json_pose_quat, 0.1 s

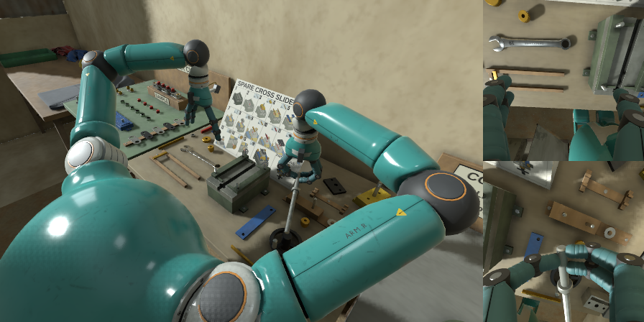R 488 -89 988, 9 0 -100, 41 -91 4, 4, tips 0 -12 128, 12 9 129, -12 10 131. L 419 254 1043, -1 0 -100, 1 -100 0, 126, tips 0 75 145, 12 -74 147, -12 -74 147. Base. Camera -12 -332 1453, 58 54 -61, 69 -72 2
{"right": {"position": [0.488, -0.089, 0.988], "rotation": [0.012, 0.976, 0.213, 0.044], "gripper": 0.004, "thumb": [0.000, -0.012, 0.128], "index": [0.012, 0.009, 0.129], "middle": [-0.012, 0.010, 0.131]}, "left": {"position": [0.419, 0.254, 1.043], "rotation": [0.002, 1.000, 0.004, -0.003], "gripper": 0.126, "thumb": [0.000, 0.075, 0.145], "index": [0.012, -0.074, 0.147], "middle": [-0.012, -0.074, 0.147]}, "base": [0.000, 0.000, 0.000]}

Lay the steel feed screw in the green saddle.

{"right": {"position": [0.471, -0.069, 0.987], "rotation": [0.014, 0.938, 0.343, 0.040], "gripper": 0.000, "thumb": [0.000, 0.009, 0.113], "index": [0.012, -0.009, 0.118], "middle": [-0.012, -0.010, 0.115]}, "left": {"position": [0.419, 0.254, 1.042]}}
